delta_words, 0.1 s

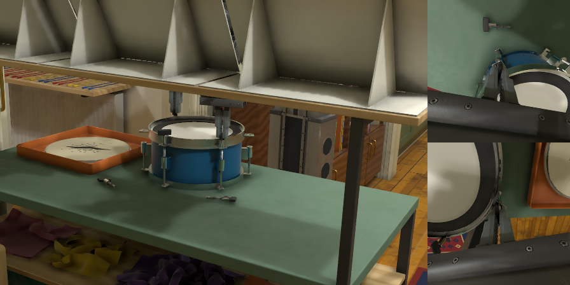R -103 407 1792, 0 100 0, -94 0 35, 6. L 33 407 1526, 0 100 0, -96 0 28, 6. Base. Camera 1386, 1 27 96, 100 -3 0

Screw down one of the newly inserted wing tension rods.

R left 2 away 3 ccw 24 close 6 L right 1 away 7 ccw 24 close 6 B500500500
